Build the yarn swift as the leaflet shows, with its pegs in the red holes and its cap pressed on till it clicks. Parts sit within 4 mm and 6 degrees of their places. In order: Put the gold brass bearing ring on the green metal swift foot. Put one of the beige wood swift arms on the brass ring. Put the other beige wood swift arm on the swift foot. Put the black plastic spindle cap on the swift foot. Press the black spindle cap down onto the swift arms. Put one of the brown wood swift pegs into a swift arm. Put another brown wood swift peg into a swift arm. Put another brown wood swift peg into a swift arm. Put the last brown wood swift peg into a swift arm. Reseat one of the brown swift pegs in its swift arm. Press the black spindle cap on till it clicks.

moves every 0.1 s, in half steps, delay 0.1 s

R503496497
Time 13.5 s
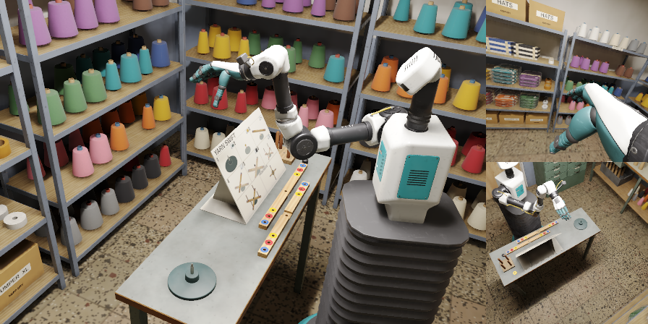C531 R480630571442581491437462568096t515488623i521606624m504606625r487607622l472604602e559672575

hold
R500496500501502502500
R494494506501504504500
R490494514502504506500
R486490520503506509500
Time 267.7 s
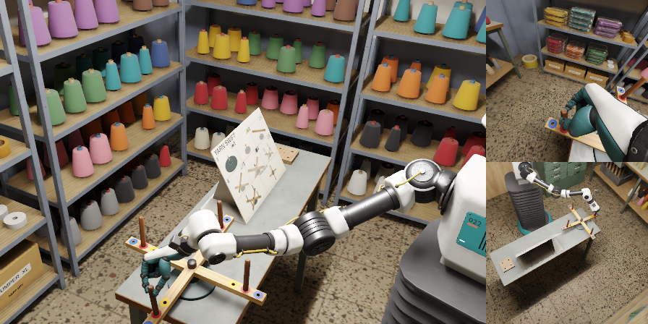C531 R455722456485589456410506543002t515534624i516558625m506545562r490543556l478542551e562695487

R504516501
R506516502
R506516502
R506516502
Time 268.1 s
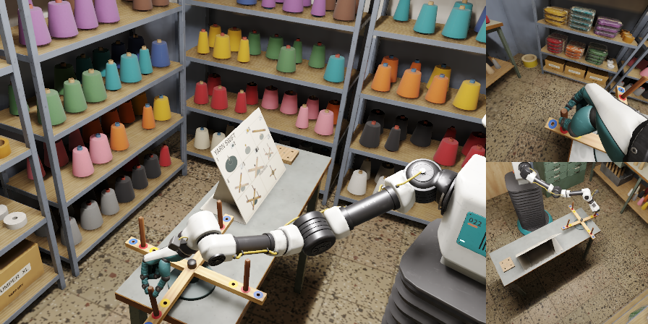C531 R455722456485589456410506543002t516534624i516558625m506545562r490543556l478542551e562695487

R506516502
R506518502
hold
R504500501501500498500
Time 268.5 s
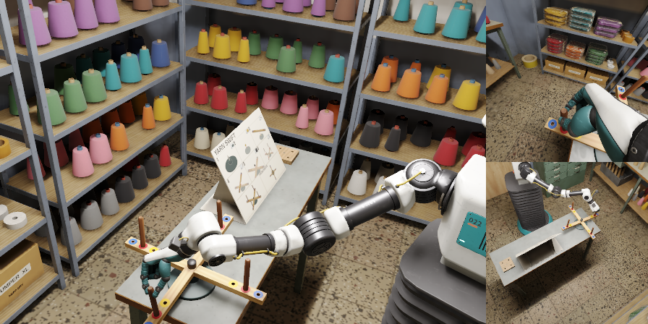C531 R455722456484589456410505543002t517534624i516558625m506545562r490543556l478542551e562695487

hold
hold
hold
hold
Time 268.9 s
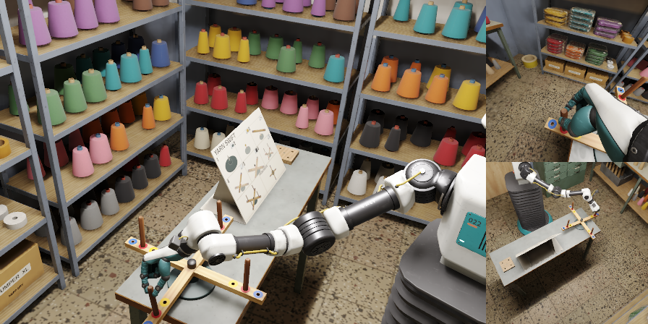C531 R455722456485589456410505543002t517534624i516558625m506545562r490543556l478542551e562695487

hold
hold
R508494506497500501500
R509482511491500503500
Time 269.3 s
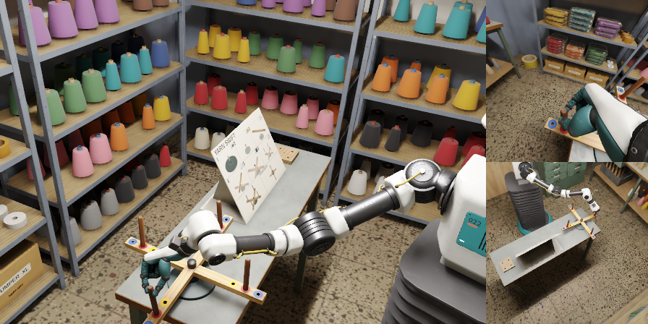C531 R455722456485589456410505543002t516534624i516558625m506545562r490543556l478542551e562695487

R511474515487500505500t503537481
R511470512485500507500
R509476508
hold
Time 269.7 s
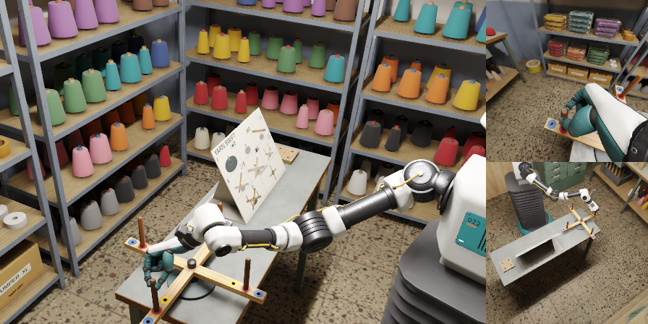C531 R456717458481584449410506542002t515535624i516558625m506545562r490543556l478542551e563700495

hold
hold
hold
hold
hold
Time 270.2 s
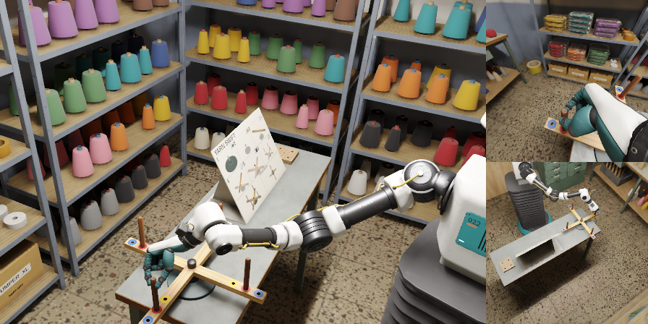C531 R456717458481584448410506542002t515535624i516558625m506545562r490543556l478542551e563700496

R508496498
R509496497t503528488i506471486
Rt501510497i502490497
R506496499t500499500i500501500
Rt500497500i499503500
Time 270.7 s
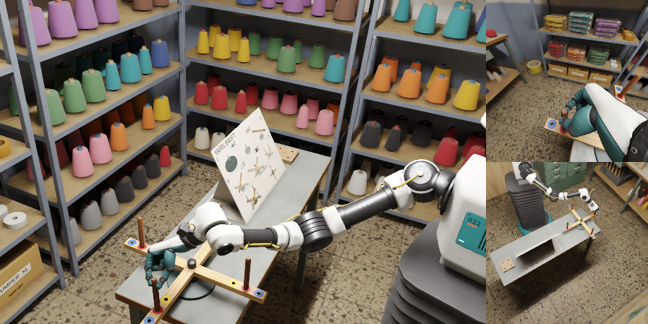C531 R457717458481584449410506542003t515534624i516559625m506545562r490543556l478542551e563701496

Rt500495500i499504500
Rt500491500i499509500m500499505r500500503l501498503
Rm500498507r500499504l500499503
Rt500496501i500505500m500497506r500498507l500499504
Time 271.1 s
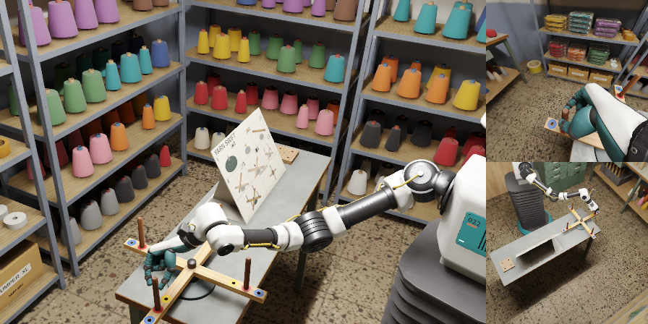C531 R457717457481584449410506542011t515528624i515564626m507545564r490543557l478542552e563701496

Ri500501500m500500505r500499504l500499502
Rt500501500m500500505r500501503l500500502
R503494502t500498500i500502500m500501504r500500502l500500502
R509482511
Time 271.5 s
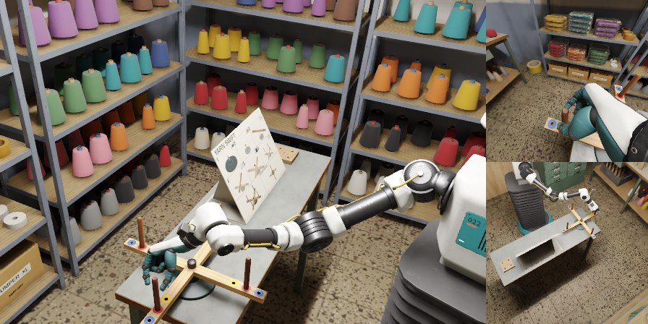C531 R457717457481584449410506542017t515524625i515569626m507543572r490541563l478540556e563701496

R515468525t500497500i500502500r500500502l500500502
R525456544500502500500r500500502
R534454557500506500500i500501500r500499501
R535466555500510500500r500499501l501499502
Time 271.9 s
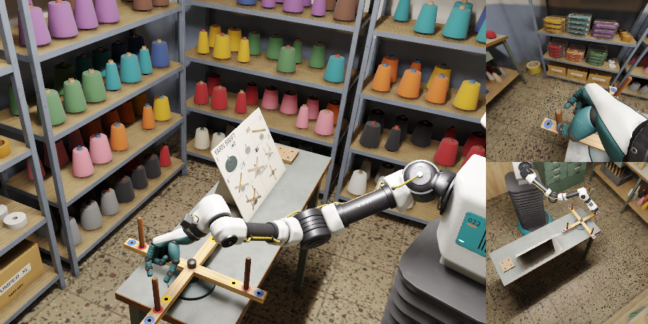C531 R460712463481584449410506543021t514522625i515572626m507544574r490541565l478540558e563702502

R530478545500510500500
R517488524l501499501
hold
R503498499
